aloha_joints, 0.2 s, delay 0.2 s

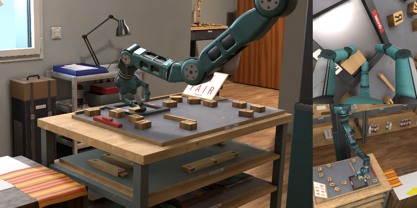R joints -11 40 63 -19 -72 152, 642 -16 911, -1 -60 -80, -88 -38 29, 43, tips 0 -29 153, 30 17 152, -23 13 152. Torso joints 691. Base. Camera -729 1382 1347, 66 -72 -22, -73 -68 3
[-0.187, 0.706, 1.105, -0.338, -1.264, 2.647, 0.29, 0.000, -0.029, 0.153, 0.030, 0.017, 0.152, -0.023, 0.013, 0.152, 0.691, 0.000, 0.000, 0.000]

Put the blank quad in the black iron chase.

[-0.187, 0.704, 1.089, -0.339, -1.245, 2.652, 0.19, 0.000, -0.023, 0.151, 0.030, 0.017, 0.153, -0.015, 0.009, 0.149, 0.691, 0.000, 0.000, 0.000]
